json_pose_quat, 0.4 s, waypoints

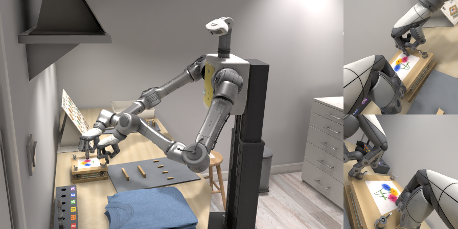R 737 168 71, 16 33 -93, 60 71 36, 0, tips 23 48 87, 18 53 134, 7 47 80, -11 43 71. L 635 251 82, 0 0 -100, -99 17 0, 0, tips 22 -47 87, 19 -50 134, 7 -47 80, -11 -44 71. Base. Camera 496 1715 772, -10 -95 -30, -99 10 2
{"right": {"position": [0.737, 0.168, 0.071], "rotation": [0.019, 0.329, 0.926, 0.186], "gripper": 0.000, "thumb": [0.023, 0.048, 0.087], "index": [0.018, 0.053, 0.134], "middle": [0.007, 0.047, 0.080], "ring": [-0.011, 0.043, 0.071]}, "left": {"position": [0.635, 0.251, 0.082], "rotation": [0.000, 0.646, -0.764, 0.001], "gripper": 0.000, "thumb": [0.022, -0.047, 0.087], "index": [0.019, -0.050, 0.134], "middle": [0.007, -0.047, 0.080], "ring": [-0.011, -0.044, 0.071]}, "base": [0.000, 0.000, 0.000]}

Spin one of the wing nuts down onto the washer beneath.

{"right": {"position": [0.735, 0.168, 0.051], "rotation": [0.015, 0.331, 0.927, 0.173], "index": [0.018, 0.054, 0.135], "middle": [0.007, 0.047, 0.081], "ring": [-0.010, 0.043, 0.071]}, "left": {"position": [0.649, 0.295, 0.082], "rotation": [-0.001, 0.649, -0.761, 0.002], "thumb": [0.023, -0.047, 0.086], "index": [0.018, -0.052, 0.135], "middle": [0.006, -0.047, 0.081]}}
